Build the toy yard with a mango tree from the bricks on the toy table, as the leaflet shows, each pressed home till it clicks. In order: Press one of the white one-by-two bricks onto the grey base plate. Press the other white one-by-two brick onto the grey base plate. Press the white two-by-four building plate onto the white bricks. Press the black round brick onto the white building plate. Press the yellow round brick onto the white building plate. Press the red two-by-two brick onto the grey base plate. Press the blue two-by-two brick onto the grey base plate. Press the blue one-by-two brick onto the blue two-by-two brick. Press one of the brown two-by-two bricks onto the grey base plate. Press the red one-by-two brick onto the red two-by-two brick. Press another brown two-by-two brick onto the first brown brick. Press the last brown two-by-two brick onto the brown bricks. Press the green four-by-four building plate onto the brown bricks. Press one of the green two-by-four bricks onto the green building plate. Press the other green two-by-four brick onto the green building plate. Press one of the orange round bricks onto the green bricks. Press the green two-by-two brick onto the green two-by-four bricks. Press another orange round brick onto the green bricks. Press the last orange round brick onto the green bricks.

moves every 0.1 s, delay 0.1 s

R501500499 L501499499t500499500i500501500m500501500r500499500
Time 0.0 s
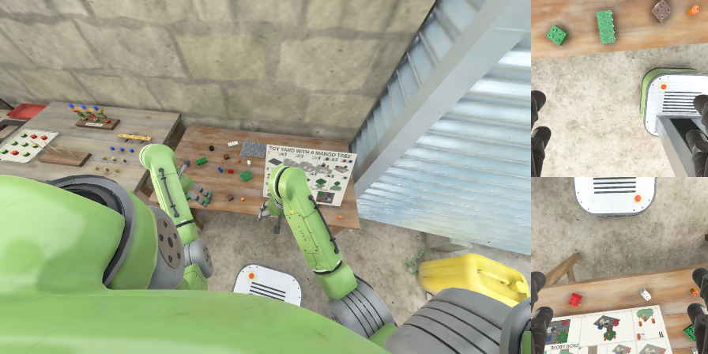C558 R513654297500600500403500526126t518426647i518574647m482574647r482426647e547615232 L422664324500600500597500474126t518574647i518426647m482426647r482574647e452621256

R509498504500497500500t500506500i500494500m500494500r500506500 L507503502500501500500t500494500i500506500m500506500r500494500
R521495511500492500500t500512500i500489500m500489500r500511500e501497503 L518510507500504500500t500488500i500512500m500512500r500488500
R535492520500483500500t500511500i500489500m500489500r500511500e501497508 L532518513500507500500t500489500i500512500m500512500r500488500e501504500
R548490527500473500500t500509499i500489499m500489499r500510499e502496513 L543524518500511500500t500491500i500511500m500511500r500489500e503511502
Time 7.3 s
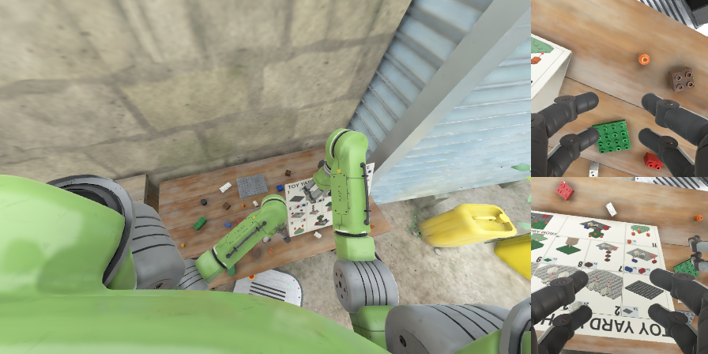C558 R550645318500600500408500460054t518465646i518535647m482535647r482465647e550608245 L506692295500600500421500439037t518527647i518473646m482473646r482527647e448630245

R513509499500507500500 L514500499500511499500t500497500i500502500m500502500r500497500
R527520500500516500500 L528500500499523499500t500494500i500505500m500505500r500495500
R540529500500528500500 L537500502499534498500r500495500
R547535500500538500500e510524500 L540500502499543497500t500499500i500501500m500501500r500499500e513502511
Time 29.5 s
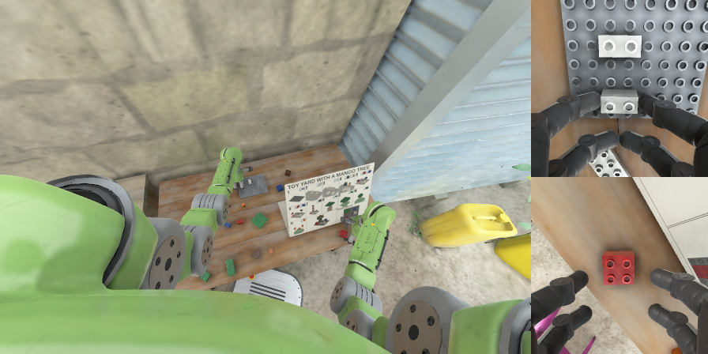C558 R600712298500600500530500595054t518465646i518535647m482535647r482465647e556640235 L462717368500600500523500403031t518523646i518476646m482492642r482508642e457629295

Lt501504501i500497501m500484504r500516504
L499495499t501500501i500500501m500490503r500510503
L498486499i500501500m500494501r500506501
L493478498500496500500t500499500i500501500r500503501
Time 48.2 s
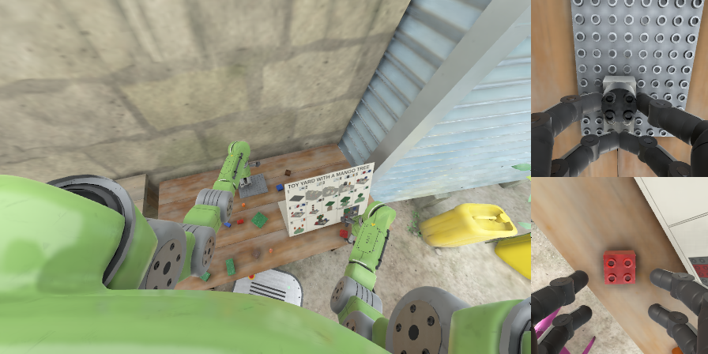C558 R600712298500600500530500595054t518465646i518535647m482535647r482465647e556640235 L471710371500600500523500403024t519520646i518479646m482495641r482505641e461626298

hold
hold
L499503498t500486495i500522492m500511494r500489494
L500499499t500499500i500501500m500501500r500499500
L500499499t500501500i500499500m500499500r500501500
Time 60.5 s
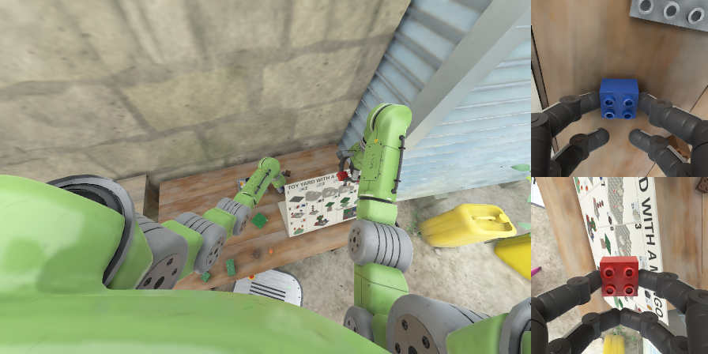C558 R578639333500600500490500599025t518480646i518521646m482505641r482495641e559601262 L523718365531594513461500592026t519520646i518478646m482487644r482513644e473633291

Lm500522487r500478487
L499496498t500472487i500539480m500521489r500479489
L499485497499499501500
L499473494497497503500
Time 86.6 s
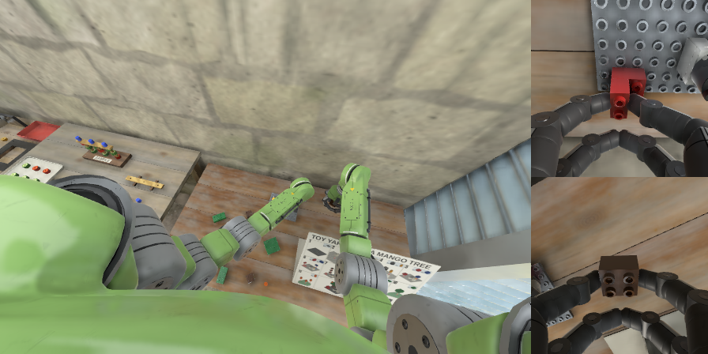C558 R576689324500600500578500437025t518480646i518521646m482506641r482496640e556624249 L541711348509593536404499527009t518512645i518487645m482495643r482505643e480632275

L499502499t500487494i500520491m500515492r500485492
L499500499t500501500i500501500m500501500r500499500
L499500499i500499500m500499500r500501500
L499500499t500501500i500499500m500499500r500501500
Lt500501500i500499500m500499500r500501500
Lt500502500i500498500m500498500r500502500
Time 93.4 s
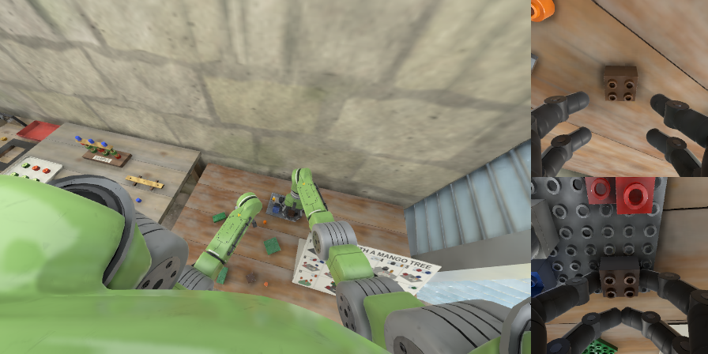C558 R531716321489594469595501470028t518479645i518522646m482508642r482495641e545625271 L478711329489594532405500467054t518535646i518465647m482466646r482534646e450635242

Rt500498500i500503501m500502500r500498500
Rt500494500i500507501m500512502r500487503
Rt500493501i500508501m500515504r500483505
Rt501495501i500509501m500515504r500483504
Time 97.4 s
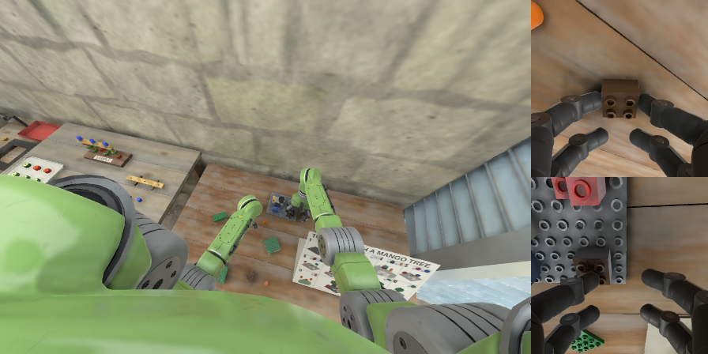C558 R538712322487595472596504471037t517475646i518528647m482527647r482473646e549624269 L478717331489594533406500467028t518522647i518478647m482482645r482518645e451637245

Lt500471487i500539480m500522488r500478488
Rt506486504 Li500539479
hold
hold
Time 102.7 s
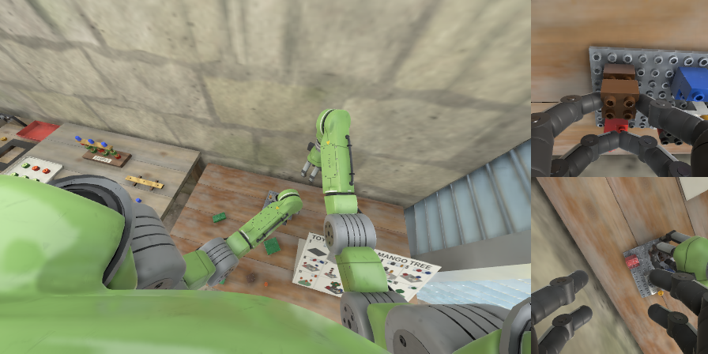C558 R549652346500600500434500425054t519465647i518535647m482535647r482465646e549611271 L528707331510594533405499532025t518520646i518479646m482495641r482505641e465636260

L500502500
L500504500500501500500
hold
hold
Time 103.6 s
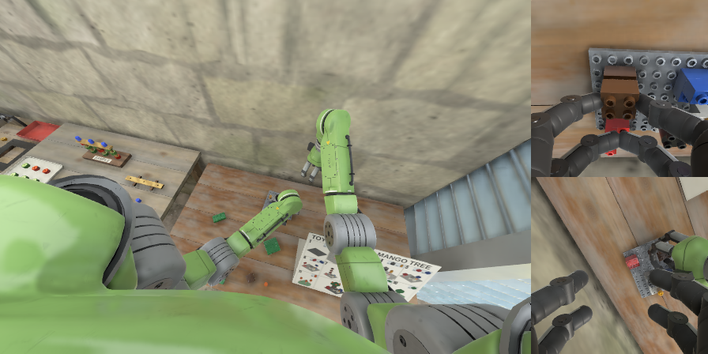C558 R549652346500600500434500425054t519465647i518535647m482535647r482465646e549611271 L528709331510594533405499532025t518520646i518479646m482495641r482505641e465636260

L499505499i499539480
L499506499i499539480
Li499539480
Li499539480
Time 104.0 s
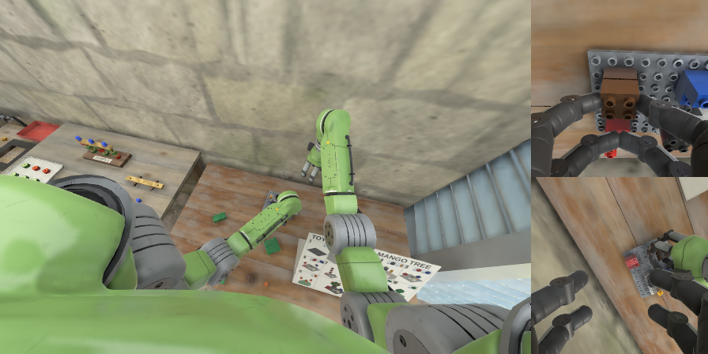C558 R549652346500600500434500425054t519465647i518535647m482535647r482465646e550611272 L529710331512594533405500532025t518520646i518479646m482495641r482505641e465636260

Li499539480
Li499539480
Lt501479491i499531486m500516491r500484491
L499502499t500493498i500511497m500506498r500494498
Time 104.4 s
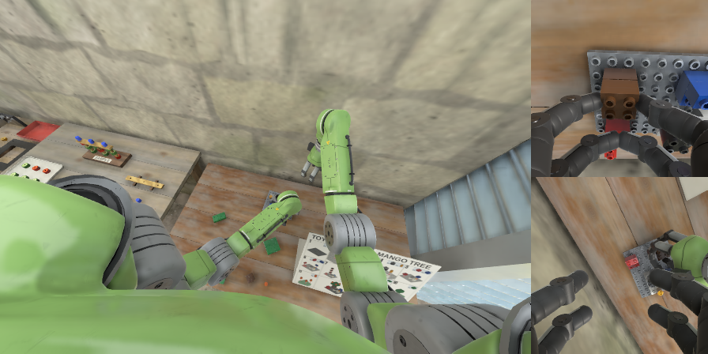C558 R549652346500600500434500425054t519465647i518535647m482535647r482465646e550611272 L529710331511594533405500532025t518520646i518479646m482495641r482505641e465636260

L499500499t500501500i500500501m500499500r500501500
Lt500501500i500499500m500499500r500501500
Lt500501500i500499500m500499500r500501500
Lt500502500i500498500m500498500r500502500
Lt500506500i500495500m500492501r500508501
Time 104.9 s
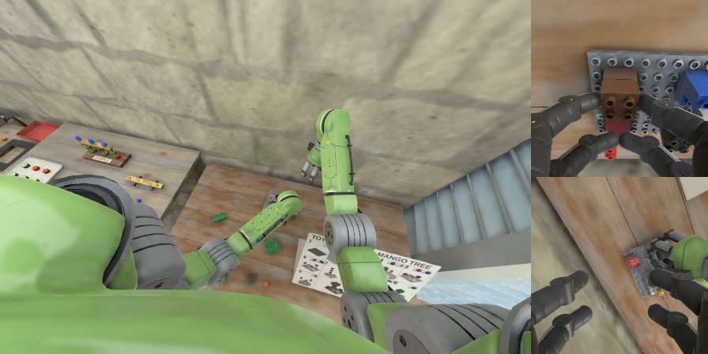C558 R549652346500600500434500425054t519465647i518535647m482535647r482465646e549611271 L528710331511594533405500532029t518522646i518477647m482493642r482507642e465636260

Lt500507500i500493500m500485503r500515503
Lt500504500i500495500m500484504r500516504
L500498499i500499500m500487504r500513504
L500493499t500499500
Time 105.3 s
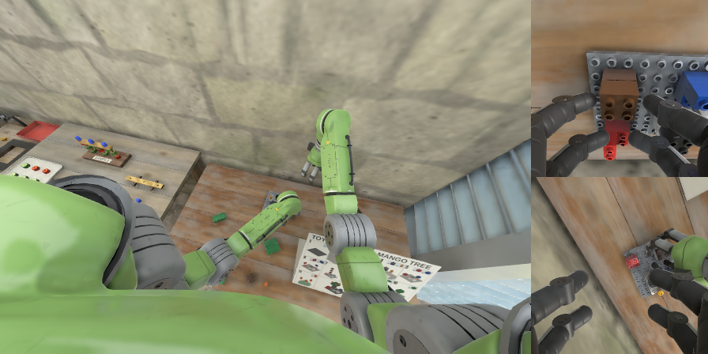C558 R549652346500600500434500425054t519465647i518535647m482535647r482465646e549611271 L528710331511594533405500532042t518529646i518471647m482481644r482519644e465636260

L500487499499500500500i500502500m500496501r500504501
L500484500
L501483500
L502489499m500499500r500501500
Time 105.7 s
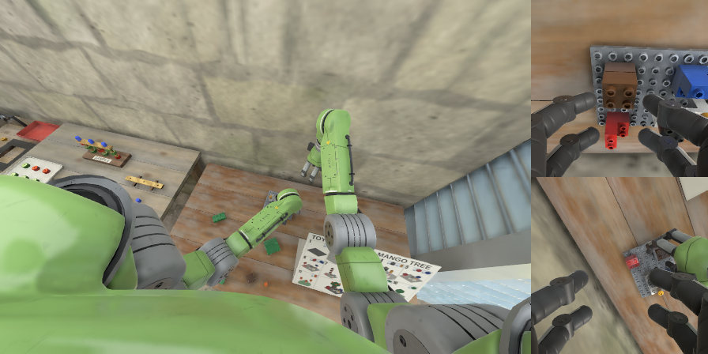C558 R549652346500600500434500425054t519465647i518535647m482535647r482465646e549611271 L528706331511594532405500532040t518528646i518472647m482473646r482527646e464635260

L505496498
L511500496
L516501494
L513502495
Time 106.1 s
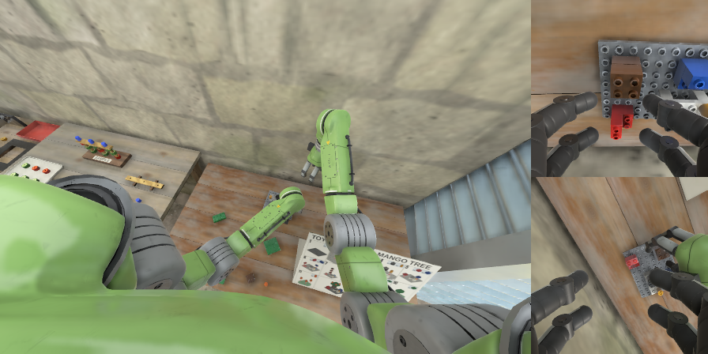C558 R549652346500600500434500425054t519465647i518535647m482535647r482465646e550611271 L531703330511594532405500532039t518528646i518472647m482473646r482527646e466635260

L508502497
L503505498
L501507499
L500510499
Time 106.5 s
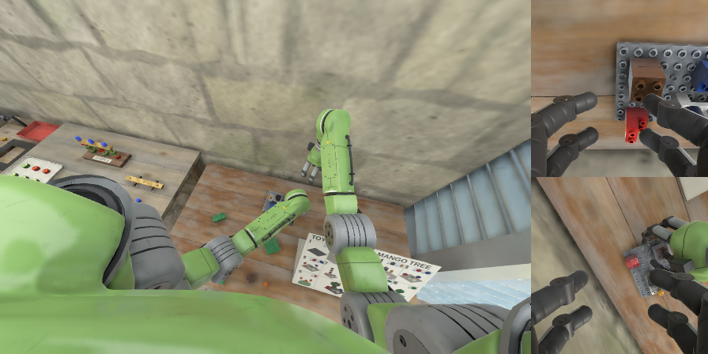C558 R549652346500600500434500425054t519465647i518535647m482535647r482465646e549611271 L535704329511594532405500532039t518528646i518472647m482473646r482527646e468634261

L499511498
L498511498
L498515498t501500501
L498515498t501501502
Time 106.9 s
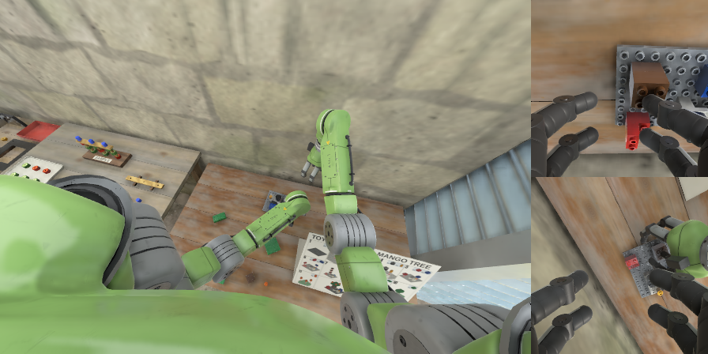C558 R549652346500600500434500425054t519465647i518535647m482535647r482465646e550611272 L535707329511594533405500532039t518527645i518472647m482472646r482527646e469635262

L498515497
Lt501501503
Lt502501503
L497514498t502505503i500496500m500496500r500504500
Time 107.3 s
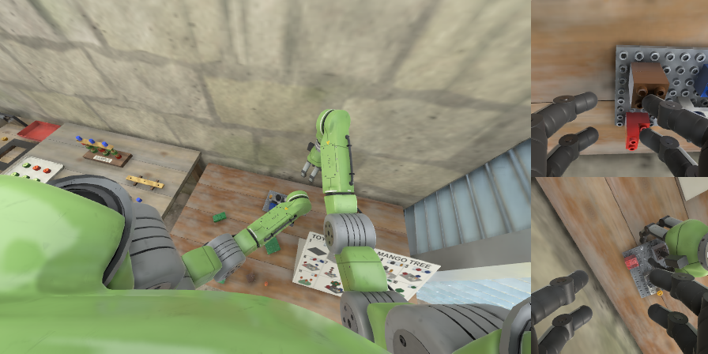C558 R549652346500600500434500425054t519465647i518535647m482535647r482465646e550611273 L536707330509594533405498532039t518527645i518472647m482472646r482527646e470635264

L498508498t502512503i500491500m500491500r500510500
L499501498t502521503i500486500m500486500r500515500
L498495498t502529501i500483500m500482500r500517500
L497490499t501531498i500484500m500484500r500516500
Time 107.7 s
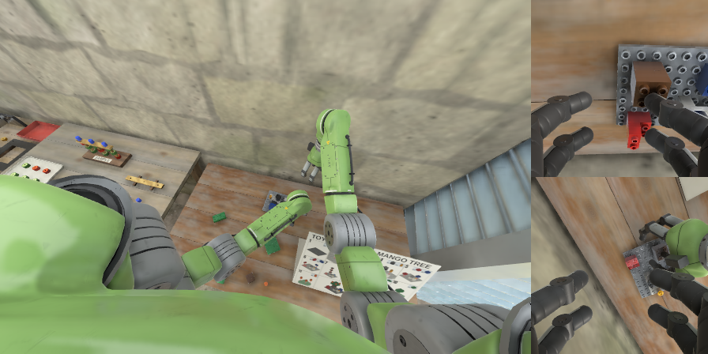C558 R549652346500600500434500425054t519465647i518535647m482535647r482465646e549611272 L536707329510594532405498532052t519533647i518465647m482465647r482535647e469635263

L495484501500499498500t500520497
L488483502498499500500t499500499
L475485509492497501500t499491501r500502500
L460490517485494503500t499489501
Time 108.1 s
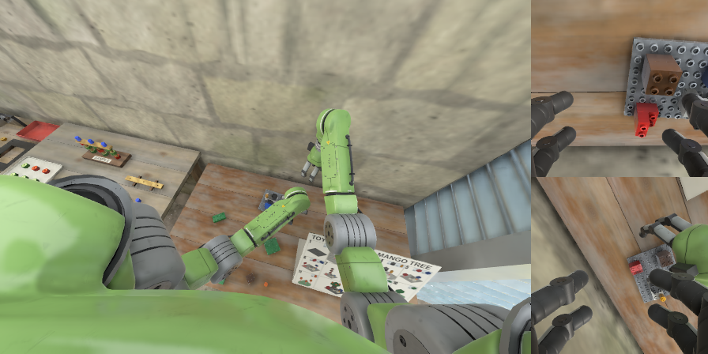C558 R549652346500600500434500425054t519465647i518535647m482535647r482465646e549611271 L533701330510594531405500532096t520562646i518450647m482450647r482550647e467634261

L454493521482492505500
L453494520482492505500
L462496516486494504500
L473497510491496503500
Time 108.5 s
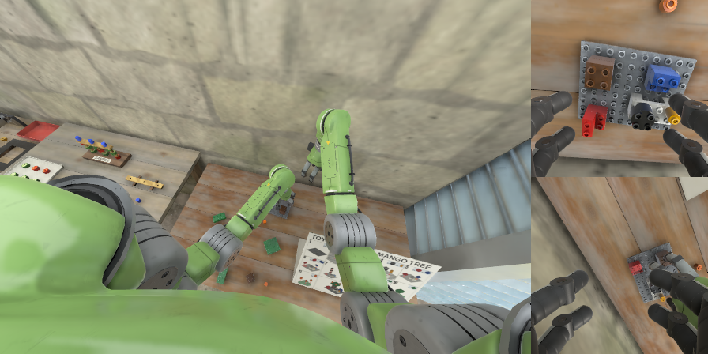C558 R549652346500600500434500425054t519465647i518535647m482535647r482465646e549611271 L514698337503600508402501522086t519551647i518449647m482450647r482551647e467630269

L485498504
L495498500499499501500
hold
L500500500500500501500
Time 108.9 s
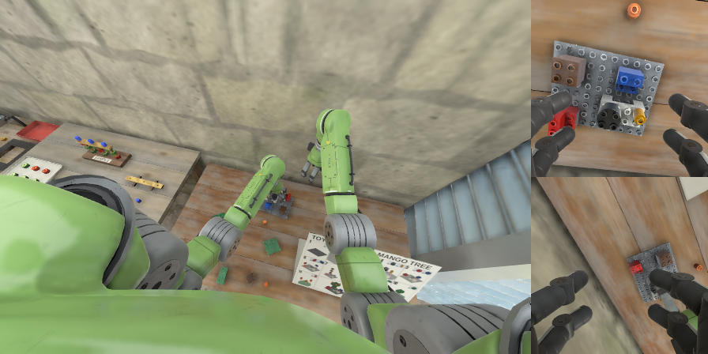C558 R549652345500600500434500425054t519465647i518535647m482535647r482465646e550611271 L507697340501600500402501518086t519551647i518449647m482450647r482551647e468628273

L500500500
hold
B494503508
B483508524
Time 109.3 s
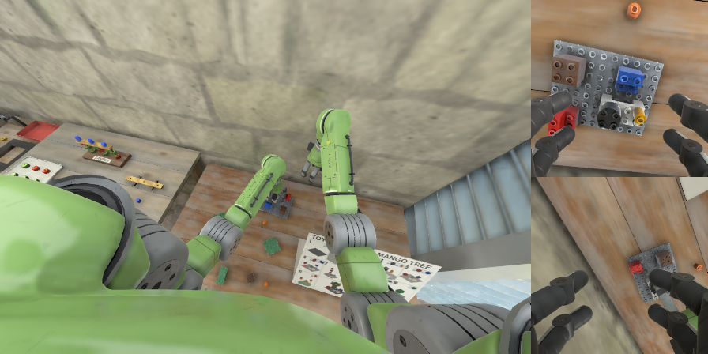C558 R549652346500600500434500425054t519465647i518535647m482535647r482465646e549611271 L507697340500600500402500518086t519551647i518449647m482450647r482551647e468628274

B470513541
B460517553
B453520562
B451521564
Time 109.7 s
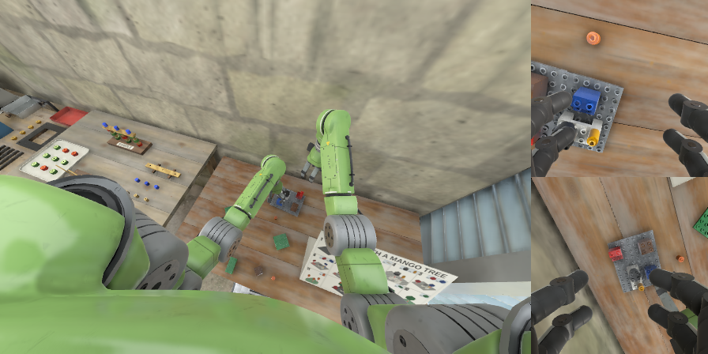C558 R548652344499600500434499425054t519465647i518535647m482535647r482465646e547610268 L506698338499600499402499518086t519551647i518449647m482450647r482551647e465628271

B454520561
R504501501500500500500 B462516551
B472511538
B485506521
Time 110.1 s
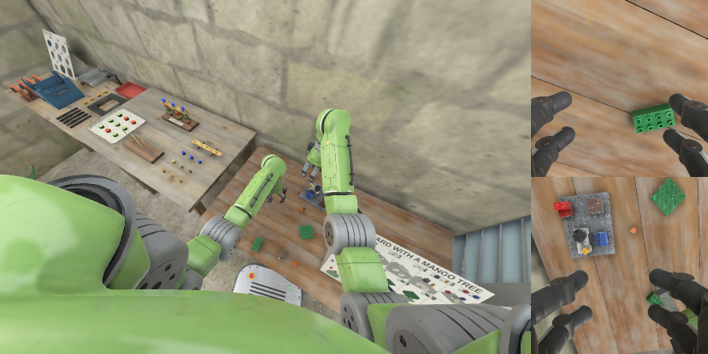C558 R550651346501600500434501425054t519465647i518535647m482535647r482465646e552611273 L509697341501600500402501518086t519551647i518449647m482450647r482551647e471628275

hold
R503502503
hold
hold
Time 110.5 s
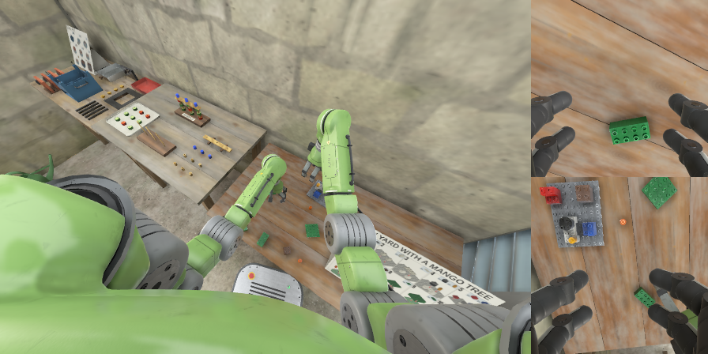C558 R550652346500600500434500425054t519465647i518535647m482535647r482465646e550611272 L507697340500600500402500518086t519551647i518449647m482450647r482551647e468628275

hold
hold
hold
hold
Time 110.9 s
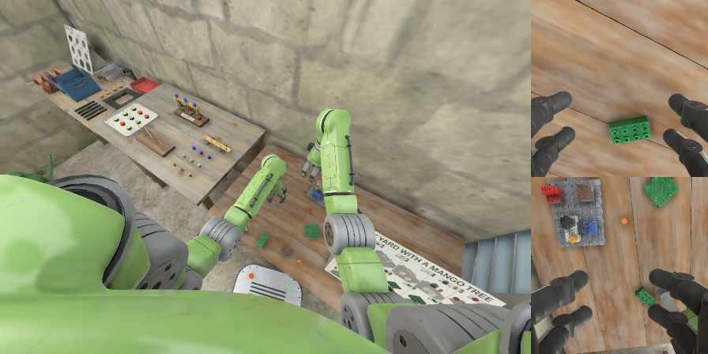C558 R549652345500600500434500425054t519465647i518535647m482535647r482465646e549611271 L507697339500600500402500518086t519551647i518449647m482450647r482551647e468628273

hold
hold
R495509487500498500500 L492495506500499500500
R488519473500495500500 L482488513500497500500
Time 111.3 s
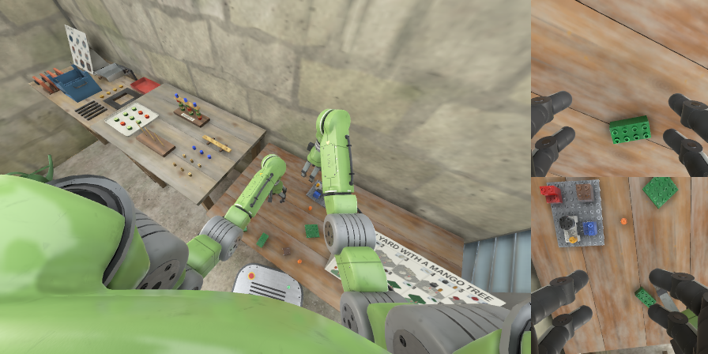C558 R549652346500600500434500425054t519465647i518535647m482535647r482465646e549611271 L507697340500600500402500518086t519551647i518449647m482450647r482551647e468628273

R482530460500491500500 L473482520500494500500
R480537453500487500500 L468480525500492500500
R478542449500484500500 L465479529501491500500
R479542450500482500500 L467479529501491500500
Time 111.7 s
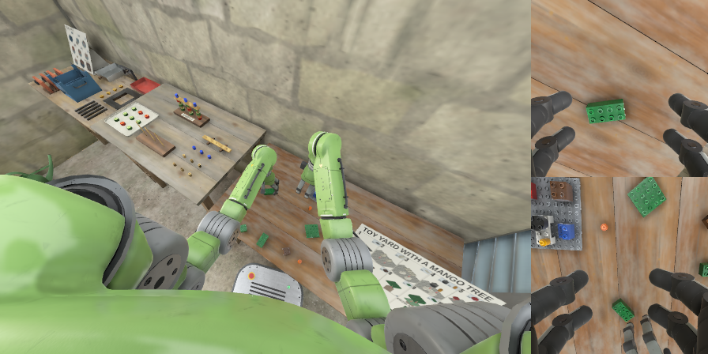C558 R543664331500600500445500417054t519465647i518535647m482535647r482465646e548621256 L497691349500600499400500510086t519551647i518449647m482450647r482551647e466626278

R479543450499481500500 L473484522500494501500
R479542450499481500500 L482488515500496501500
R478542449500482500500 L491493507
R478541450500482501500
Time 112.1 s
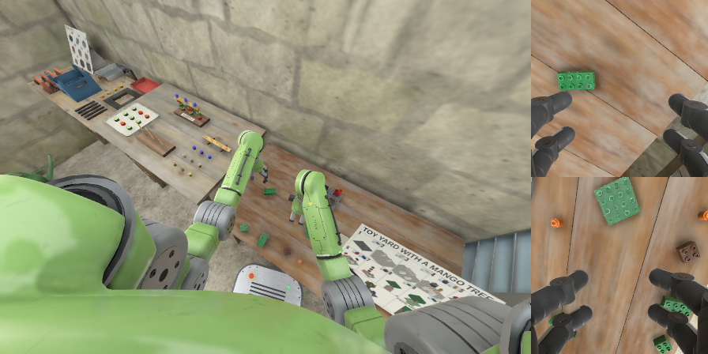C558 R534681312500600500466500406054t519465647i518535647m482535647r482465646e548631234 L486685358500600499400500501086t519551647i518449647m482450647r482551647e464622285

R479542450500484501500
R481542452500486500500
R484537462500490501500
R489530474499493501500 L500500500
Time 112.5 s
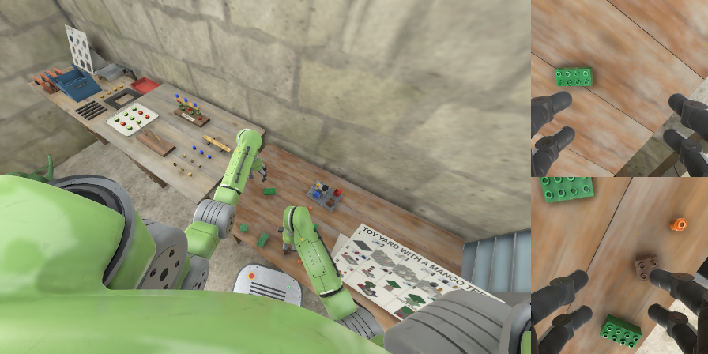C558 R524701288501600500494501400054t519465647i518535647m482535647r482465646e553635217 L484683360500600500400500500086t519551647i518449647m482450647r482551647e464622286

R494522486
R497514495
R499507499
hold
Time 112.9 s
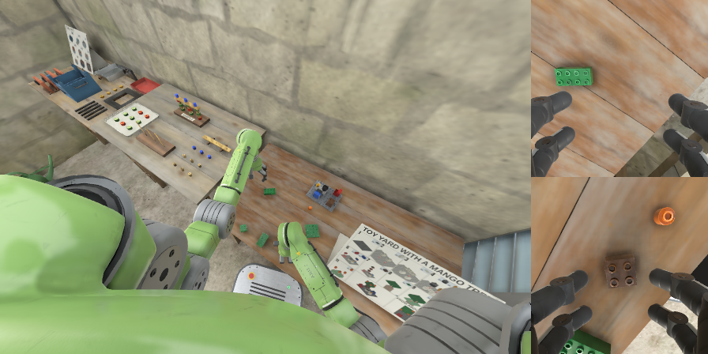C558 R520712281500600500500500400054t519465647i518535647m482535647r482465646e556637214 L484684360500600500400500500086t519551647i518449647m482450647r482551647e464622286

hold
hold
hold
R498510498500494500500t500503500i500497500m500497500r500503500
R496519496500489500500t500508500i500492500m500492500r500508500
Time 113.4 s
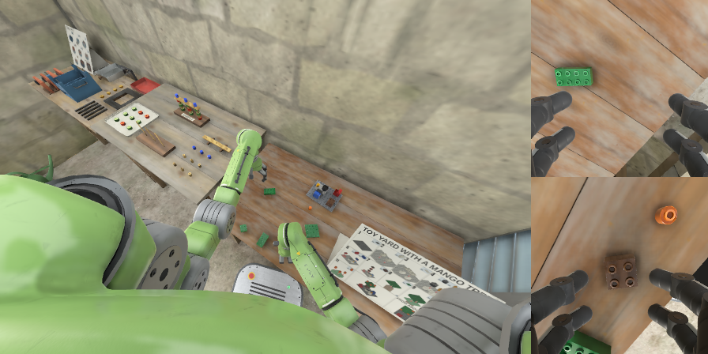C558 R520712281500600500500500400054t519465647i518535647m482535647r482465646e556637214 L484684360500600500400500500086t519551647i518449647m482450647r482551647e464622286

R497516497501492500500t500512500i500488500m500488500r500512500
R499509498501497500500t500512500i500488500m500488500r500512500
Rt500512500i500488500m500488500r500512500
Rt500504499i500494499m500495499r500505499
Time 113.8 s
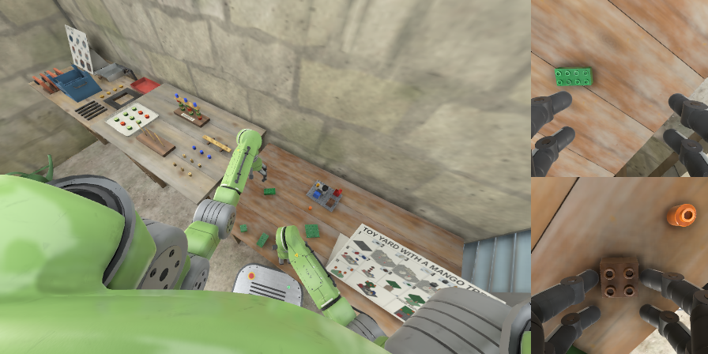C558 R519719280500600500511500401033t519476647i518525647m482525647r482475646e556638214 L485684360500600500400500500086t519551647i518449647m482450647r482551647e464622285

Rt500513495i500480492m500482493r500517493
Rt500522489i500466483m500471485r500529485
R500499500t500527487i500462479m500468482r500532482
Rt500529486i500460478m500477487r500523487
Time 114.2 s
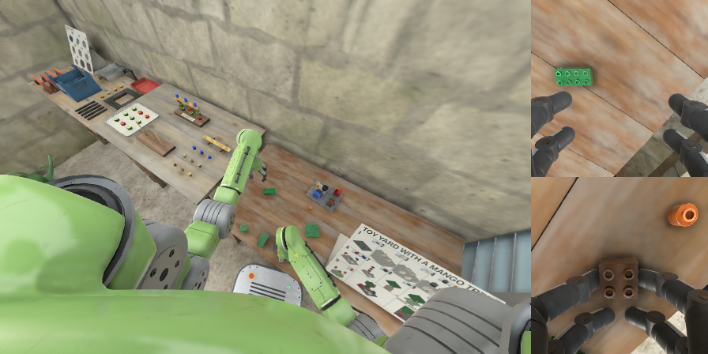C558 R519719280500600500511500401026t519479646i518521646m482507641r482493641e556638214 L484684360500600500400500500086t519551647i518449647m482450647r482551647e464622286

R501497500
R506487504r500521489
R514477512500502500500
R530475527500508500500
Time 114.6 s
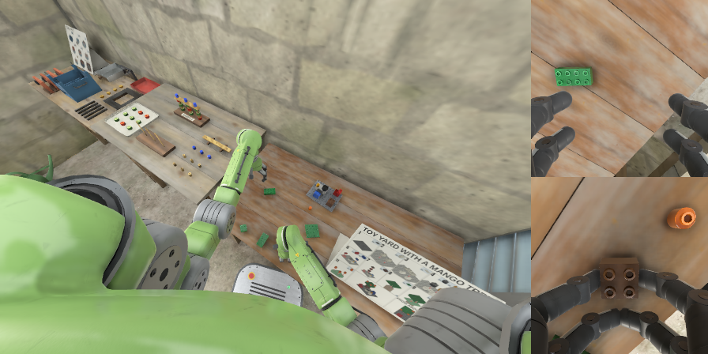C558 R520717281500600500511500401025t519480646i518521646m482505641r482495640e556638214 L485684360500600500400500500086t519551647i518449647m482450647r482551647e464622285

R544479539500513500500
R551484545500517500500
R553488547500519499500
R554488548500521499500
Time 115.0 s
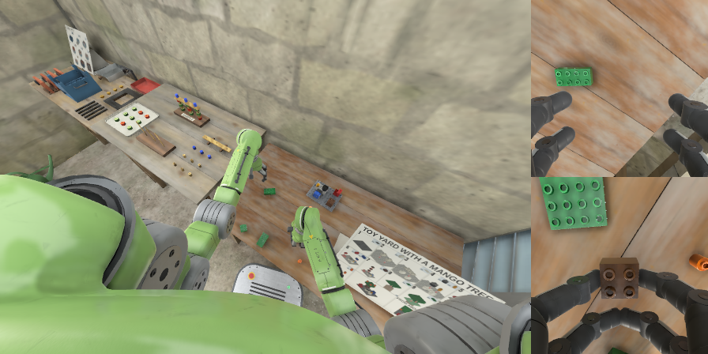C558 R537708296499600500494500400025t519480646i518521646m482505641r482495641e551637220 L485684360500600500400500500086t519551647i518449647m482450647r482551647e464622286

R554488547500522499500
R554488546500522498500
R553489546500522498500
R553489547501520499500
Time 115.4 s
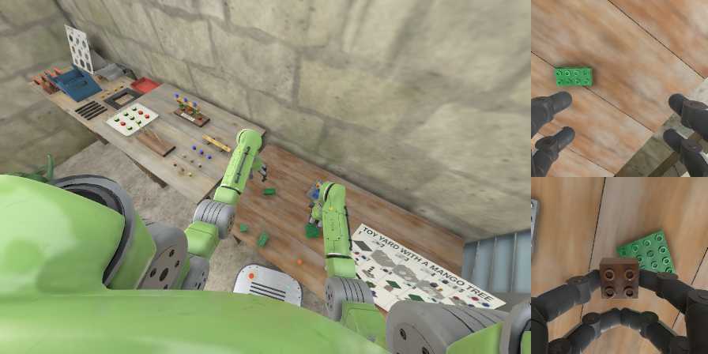C558 R561703316499600499463499407025t519480646i518521646m482505641r482495641e552636240 L484684360500600500400500500086t519551647i518449647m482450647r482551647e464622285

R552492546501517499500
R543499538500512499500
R531506527500507499500
R516510514501504499500
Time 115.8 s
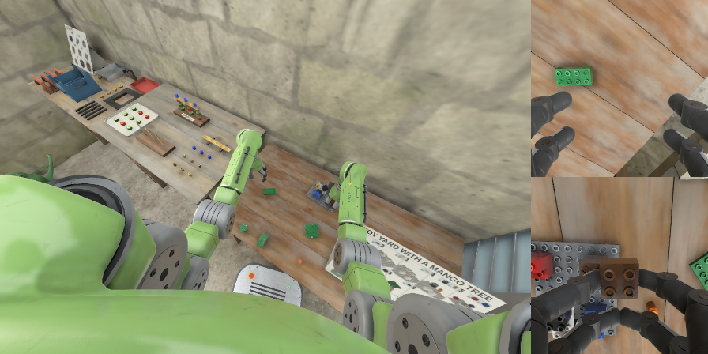C558 R580700333499600500442499419025t519480646i518521646m482505641r482495641e560630261 L484684360500600500400500500086t519551647i518449647m482450647r482551647e464622285

R504511504
R499507499
R499502499
hold
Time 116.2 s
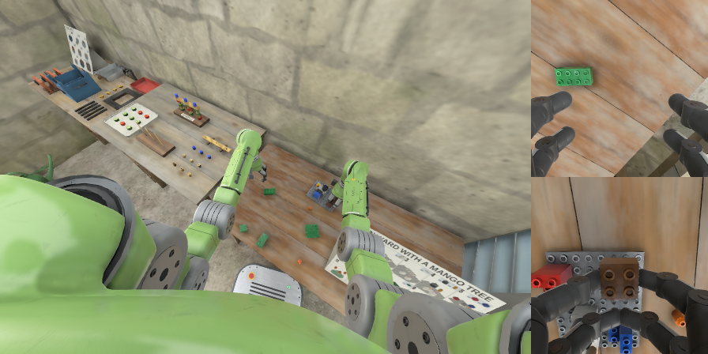C558 R586705338500600500438499421025t519480646i518521646m482505641r482495641e563628266 L484683359500600500400500500086t519551647i518449647m482450647r482551647e464622285

hold
R492494506
R485490512500501500500
R488497509
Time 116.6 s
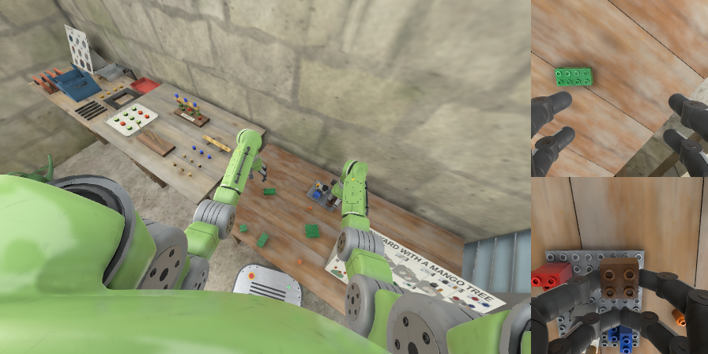C558 R585704340500600500438500422025t519480646i518521646m482505641r482495641e562628267 L484684359500600500400500500086t519551647i518449647m482450647r482551647e464622285

R494507502500501500500
R498507499
hold
R500500499
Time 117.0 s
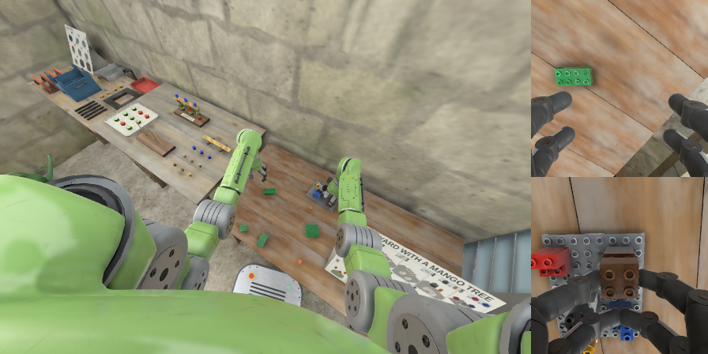C558 R582705342500600500437500422025t519480646i518521646m482505641r482495641e562627269 L484684359500600500400500500086t519551647i518449647m482450647r482551647e464622285

hold
hold
R500502499
R500504498
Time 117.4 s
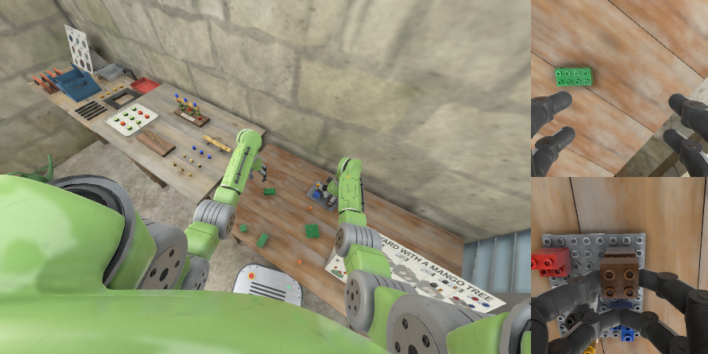C558 R582705342500600500437500422025t519480646i518521646m482505641r482495641e562627269 L484684359500600500400500500086t519551647i518449647m482450647r482551647e464622285

R500503498
hold
hold
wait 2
R500501499
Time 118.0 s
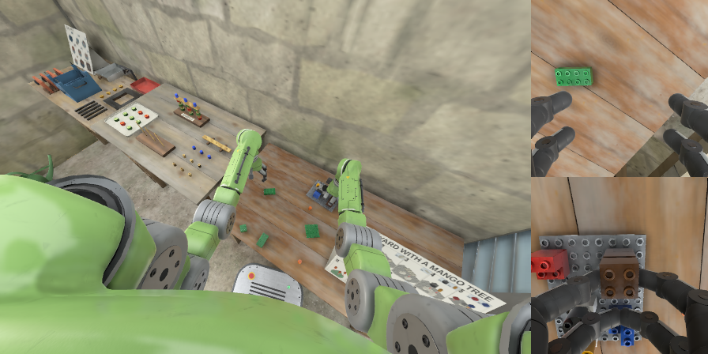C558 R582707342500600500437500422025t519480646i518521646m482505641r482495641e562628269 L484684359500600500400500500086t519551647i518449647m482450647r482551647e464622285

R499503499
R499504499
R499505499
R500505498
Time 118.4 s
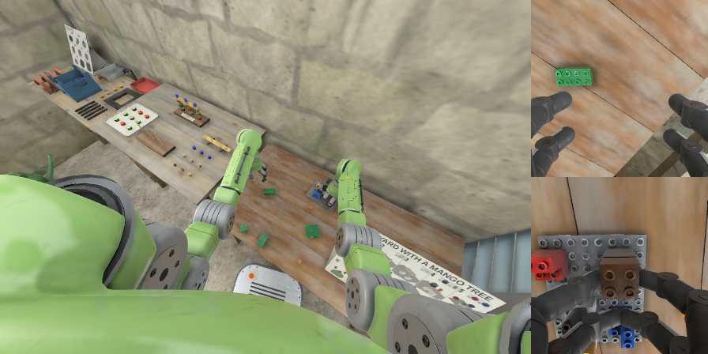C558 R582708342500600500437500422025t519480646i518521646m482505641r482495641e562628270 L484684360500600500400500500086t519551647i518449647m482450647r482551647e464622285

hold
hold
R500502499t500515495i501478492m500489494r500511494
R500501499t500499500i500499500m500499500r500501500
R500500499i500501500m500501500r500499500
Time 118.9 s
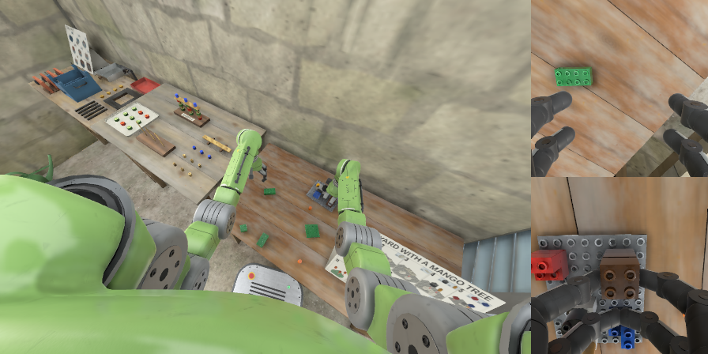C558 R583708343500600500437500422025t519480646i518521646m482505641r482495641e562628270 L485684360500600500400500500086t519551647i518449647m482450647r482551647e464622285

Rt500498500i500501500m500501500r500499500
Rt500498500i500501500m500501500r500498500
Rt500498500i500501500m500502500r500498500
Rt500493501i500506500m500513503r500486503
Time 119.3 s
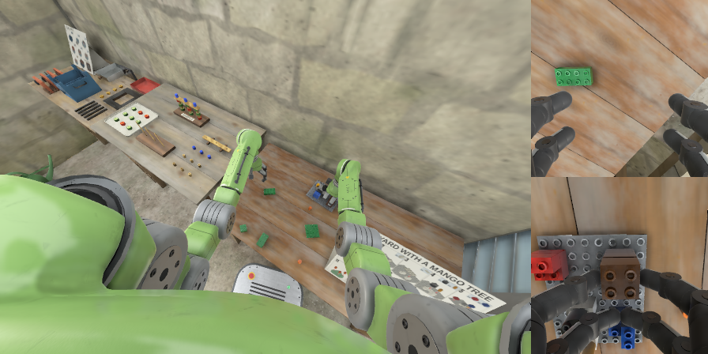C558 R582708342500600500437500422030t519478646i518524647m482508642r482493642e562628270 L484684359500600500400500500086t519551647i518449647m482450647r482551647e464622285

Rm500516504r500484504
Rt499497501i500503500m500515504r500484504
R500494499t499500500m500510502r500490502
R500487499i500499500r500494501
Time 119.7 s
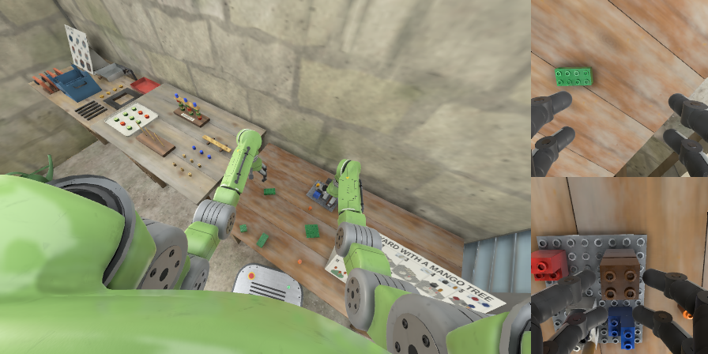C558 R582708342500600500437500422042t519472647i518529647m482522645r482479645e562628270 L484683359500600500400500500086t519551647i518449647m482450647r482551647e464622285

R500483499i500499500m500503501
R499482498
R498486498
R496494495m500501500
